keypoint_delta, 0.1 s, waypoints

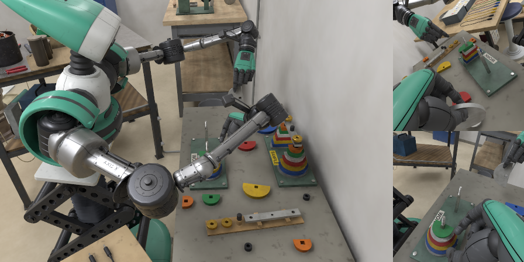R 52 544 739, -46 89 -1, -5 -1 100, 12, tips 15 27 124, 15 66 125, 6 43 74, -10 40 66, -21 39 59. L 123 532 1069, -16 98 -8, 15 10 98, 0, tips 16 -40 124, 17 -57 125, 7 -45 63, -10 -43 56, -22 -42 50. Base. Camera 1531, -3 56 83, 100 5 0

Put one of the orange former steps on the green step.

R454515481544512473520512477t500500500i500502500m500500500r500500500l500500500 L483509478523496558517506550t503479492i503522490m500500500r500500500l501501501 B500500500
